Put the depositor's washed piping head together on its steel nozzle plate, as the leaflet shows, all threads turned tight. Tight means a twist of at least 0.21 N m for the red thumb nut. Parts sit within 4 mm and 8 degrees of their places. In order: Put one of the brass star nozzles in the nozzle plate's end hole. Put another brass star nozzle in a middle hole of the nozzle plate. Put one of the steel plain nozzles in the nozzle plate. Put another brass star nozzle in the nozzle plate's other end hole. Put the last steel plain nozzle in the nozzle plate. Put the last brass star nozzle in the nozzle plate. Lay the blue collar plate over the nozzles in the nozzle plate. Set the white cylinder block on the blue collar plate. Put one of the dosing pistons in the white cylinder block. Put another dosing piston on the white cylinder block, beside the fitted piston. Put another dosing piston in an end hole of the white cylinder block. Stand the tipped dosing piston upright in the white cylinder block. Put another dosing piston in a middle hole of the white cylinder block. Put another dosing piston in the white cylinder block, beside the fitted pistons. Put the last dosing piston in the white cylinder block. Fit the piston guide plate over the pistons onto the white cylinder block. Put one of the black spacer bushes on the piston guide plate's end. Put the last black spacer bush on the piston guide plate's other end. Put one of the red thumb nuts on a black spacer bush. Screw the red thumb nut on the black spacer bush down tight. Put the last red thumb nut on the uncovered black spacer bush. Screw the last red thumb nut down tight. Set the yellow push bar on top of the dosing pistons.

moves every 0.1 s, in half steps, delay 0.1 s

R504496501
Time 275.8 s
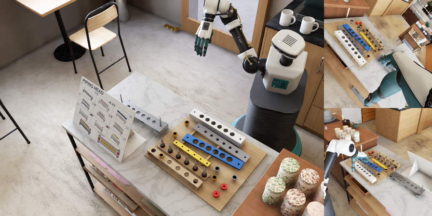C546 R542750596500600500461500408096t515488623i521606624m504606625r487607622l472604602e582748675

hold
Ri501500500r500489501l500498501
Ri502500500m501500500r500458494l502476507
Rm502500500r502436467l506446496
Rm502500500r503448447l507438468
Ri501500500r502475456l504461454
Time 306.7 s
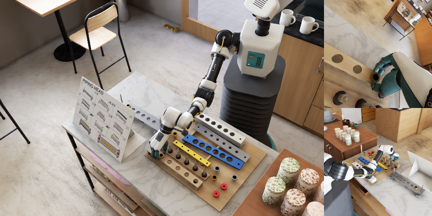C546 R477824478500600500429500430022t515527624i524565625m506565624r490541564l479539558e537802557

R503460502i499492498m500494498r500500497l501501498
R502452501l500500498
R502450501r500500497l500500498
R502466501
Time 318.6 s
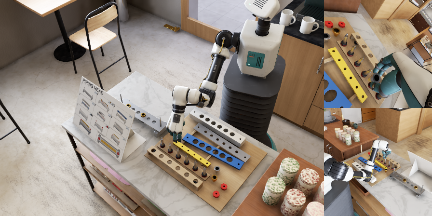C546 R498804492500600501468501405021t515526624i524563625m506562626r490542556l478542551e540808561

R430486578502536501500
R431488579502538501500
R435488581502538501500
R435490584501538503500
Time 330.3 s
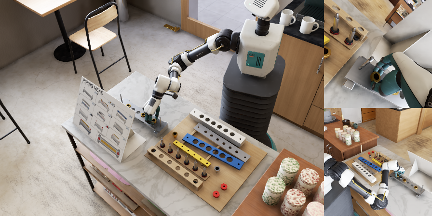C546 R466823536498600498436498423024t515527624i524567625m506565626r490543556l478542551e505800629

Rt500492500i500508500m500509499r500498504l500499504
Rt500492500i500505500m500507500r500499504l500499503
Rt500493500i500502500r500498507l501498506
R506494499t500492500i500502500m500504500l500500503
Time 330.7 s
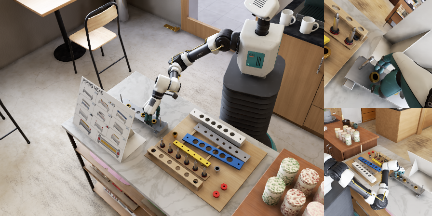C546 R466823536498600498436498423038t515520624i524574625m506573625r490541559l478541554e505800629

R515476488500494500500t500493500m500503500r500500504l500501503
R528454475500488500500t500497500r500500502l500500502
R550452454500476500500t500502500i500501500r500500502
R567464434500468500500
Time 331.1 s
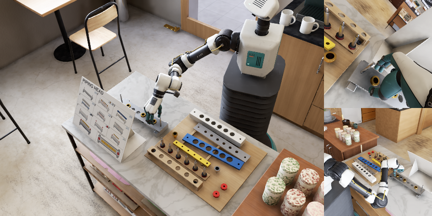C546 R470818532498600498440498420047t515514624i524576625m506576625r490541564l478540558e505801626

R577476424502464501500r500500502l501500501
R579482423502462501500l501500501
R579490423500462500500
R577494426500462500500t500501500l500499501
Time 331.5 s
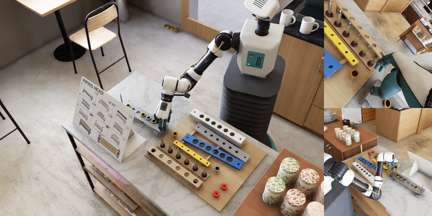C546 R485814517499600499463498407044t515517624i524576625m506576625r490541566l479540559e517814601

R577496426502462501500
R577496426502462501500
R578498425500462500500
R577498426500462500500
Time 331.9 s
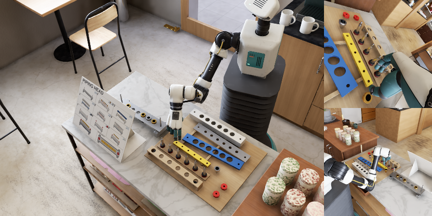C546 R501814501499600499491499400043t515517624i524576625m506576625r490541566l478539560e532816579

R577498426500462500500
R578498425500462500500
R578500425500464500500
R578502425500464500500
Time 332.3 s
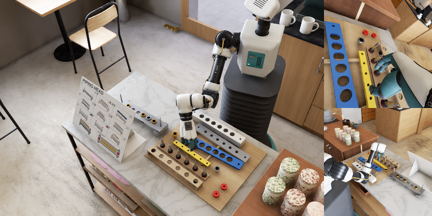C546 R517814485499600500518500402043t515517624i524576625m506576625r490541566l478539560e545812563

R577502426500462500500
R577502426500462500500
R577504426498464499500
R572506430498466499500
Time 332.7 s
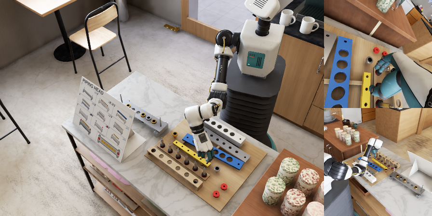C546 R533816469500600500544500410043t515517624i524576625m506576625r490541566l478539560e555803551

R560514446500472500500
R542522461500480500500
R521516483497490501500
R508504496
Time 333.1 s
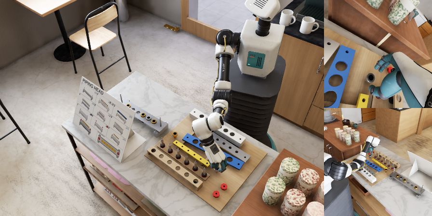C546 R544820458500600501560501420043t515517624i524576625m506576625r490541566l478539560e559794544

hold
hold
R503516502501500498500
R503532502t500504500i500496500m500495500
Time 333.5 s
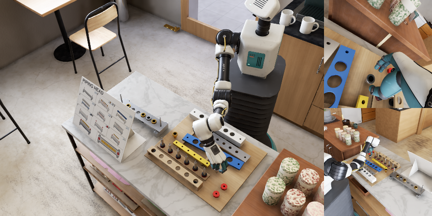C546 R544820458500600499560500420043t515517624i524576625m506576625r490541566l478539560e560794544

R503536502
R503524502t500504500i500496500m500495500
Rt500503500i500496500m500495500
R502500501t499503500i500496500m500495500
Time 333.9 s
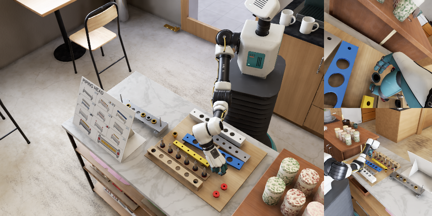C546 R545827458501600500560500420035t516521624i524572625m506571625r490541566l478539560e560796545

Rt499503500i500496500m500495500
Rt500503500i500496500m500495500
Rt500504500i500496500m500495500
Rt500504500i500496500m500495500
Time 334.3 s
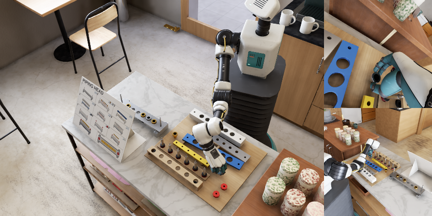C546 R545827458501600500560500420026t515524624i524567625m506565625r490541566l478539560e560796545

R502488501t500499500i500496500m500500499
R503480502i500498500m500501499
R503468502t501506499m500497499r500500499
R503462502t501513497i499498499m500494498r500500497l501500497
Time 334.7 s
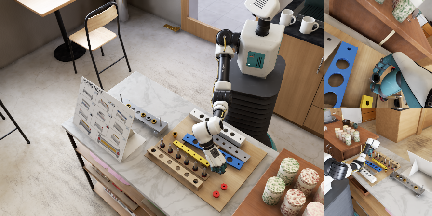C546 R545825458501600500560500420025t515523624i524564625m506564625r490541566l478539560e560796545

R502454501i499497499
R502454501t500510498i499496499m499495499r500500497l501501497
R502466501t499498502i500498501m500499502r500500502l500500502
Ri501499501m500499502
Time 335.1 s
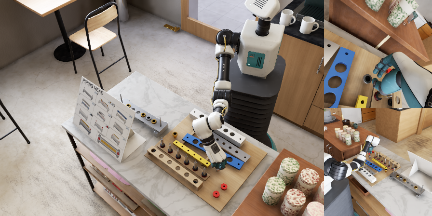C546 R544817458500600500560500420007t516537622i523560624m506558623r490540563l479539557e559793543

Rt499498502i501498501m500498501
Rt500502501i500496500m500496500
Rt500504500i500495500m500495500
Rt500505500i500495500m500496500
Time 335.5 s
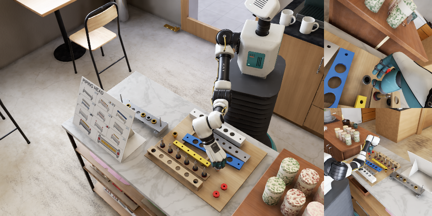C546 R545816458501600500560500420007t515534624i524558625m506555625r490540566l478539559e559793543

Rt500505500i500495500m500496500
R504504505t500488500i500514500m500516500
R508518510t500479500i501522500m500521500
R510522511i500522500
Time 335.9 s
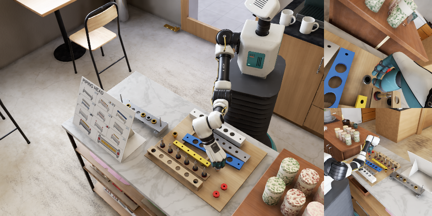C546 R545817458501600500560500420011t515533625i524560626m506559625r490540566l478539559e559793543

R507510507t500489500i500511500m500512500
hold
hold
hold
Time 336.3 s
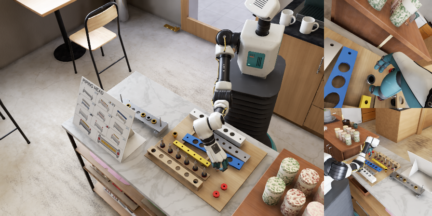C546 R546820460501600500560500420043t515517625i524576626m506576625r490540566l478539559e561796544

hold
R503500499
R503518499499500502500
R502532501t500507500i500494500m500495500
R502534501
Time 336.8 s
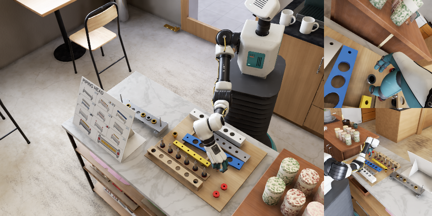C546 R546823459500600500560500420043t515517625i524576626m506576625r490540566l478539559e561796545

R502524501t500507500i500493500m500495500
R503512502t500505500i500493500m500495500
Rt500505500i500493500m500495500
R502496501t500505500i500493500m500495500
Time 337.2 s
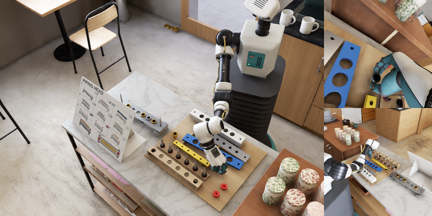C546 R545827459500600500560500420027t515525625i524567626m506569625r490540566l478539559e561798546

Rt500500499i499497500m500495500
Ri499498499m500495500
R502496501m500495500
R502488501t501507499i500495499m500500499
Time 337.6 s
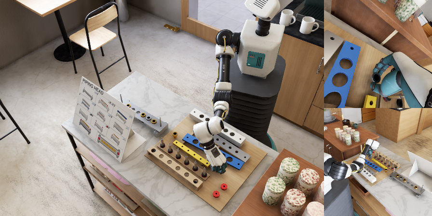C546 R545827459500600500560500420024t515525624i524564626m506564626r490540566l478539559e561798546

R502480501t501513498i499493499m500499499r500500498l501500498
R504468501t501514497m500498498r500500497
R504462501i499492498l501501497
R503454502m500495498r500500497
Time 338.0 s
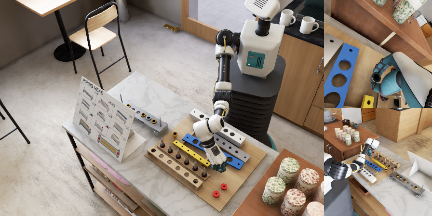C546 R545823459500600499560500420022t515527624i524564626m506565625r490540564l479539558e561797545

R502454501t501511498r500500497l501500498
R502466501i498491497l500500498
R503484502502498501500r500500497l500500498
R503496502t502513497l500500498
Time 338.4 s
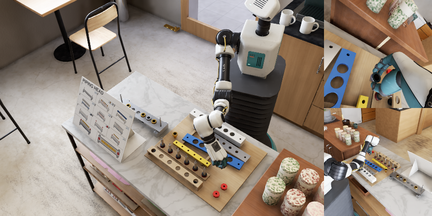C546 R545816459500600500561500420021t514527625i524563626m507564625r490540561l479540555e561795544

R503498499500500500500r500501497l500501498
Rr500501497l500501498
R502496501t503515496l500501498 B499500501
Rr500501498 B493501506
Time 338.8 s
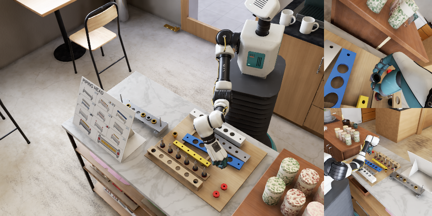C546 R546816459500600500561500421021t514526625i524563626m507564625r490541557l478541552e561794543

Rl500501499 B480502516
Rm499495498r500501499 B466502527
Rt502515496i499491497r500502499 B454503536
B445503543
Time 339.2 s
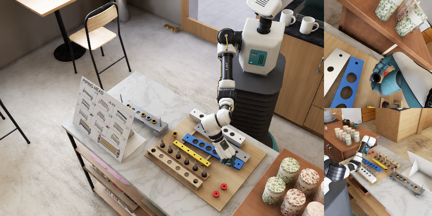C546 R558816464500600500565500424021t515527624i524563626m506564625r490542556l478542551e567795548

B439503548
B438503549
B441503547
B448503542
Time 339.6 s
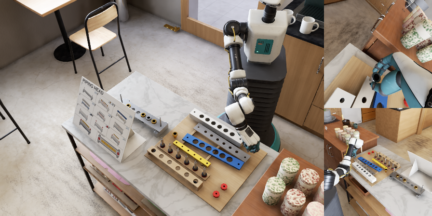C546 R589816482500600500575500434021t514527624i525563626m506564625r490543556l478542551e585794565

B457503535
B470502524
B484501513
hold
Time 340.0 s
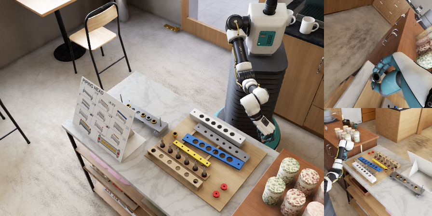C546 R608816495500600500581500441021t514527624i525563626m506564625r490543556l478542551e597794578

hold
hold
hold
hold
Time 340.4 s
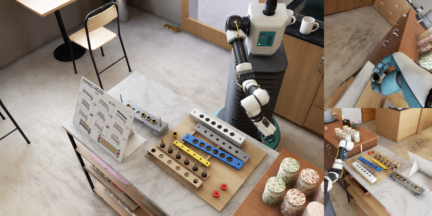C546 R608817494500600500581500441021t514527624i525563626m506564625r490543556l478542551e598794579

R473486518500506500500
R441482526500512500500
R412476535500518500500
R401474541500522500500
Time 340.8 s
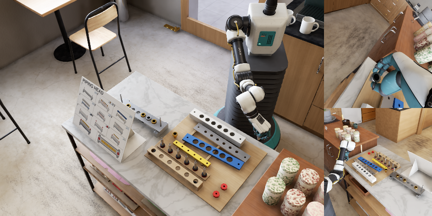C546 R600814497500600500578500437021t514527624i525563626m506564625r490543556l478542551e595797580

R395478543500522500500
R395484543500522500500
R395486543501522502500
R395490543503522500500
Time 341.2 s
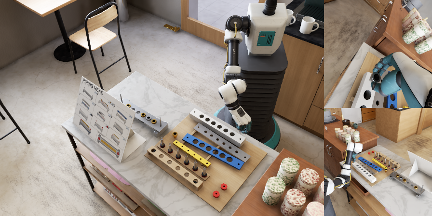C546 R577810506500600499566499425021t514527624i525563626m506564625r490543556l478542551e581804585

R395490543502522499500
R393492543500524500500
R395492543500522500500
R394492545501522502500
